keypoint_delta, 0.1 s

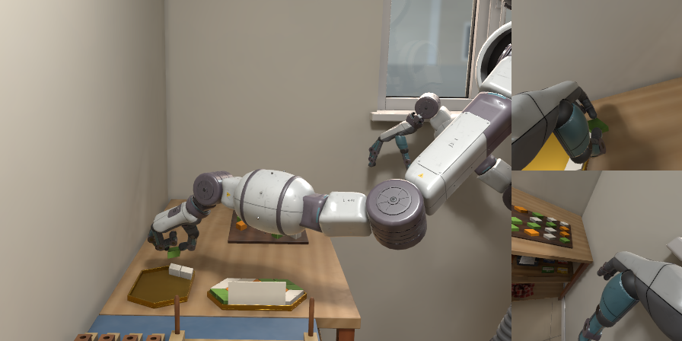R 502 380 2019, 0 100 0, -83 0 56, 119, tips 21 -14 152, 30 130 154, 6 130 155. L -213 510 1421, -1 93 38, 100 -1 3, 12, tips 24 -35 133, 26 -79 136, 9 -56 79. Base. Camera 1384, 0 20 98, 100 -1 0

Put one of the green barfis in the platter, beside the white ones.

R500500500500500499500500499t500500500 L478511469491500499515500502t501493497i501507497m500501501
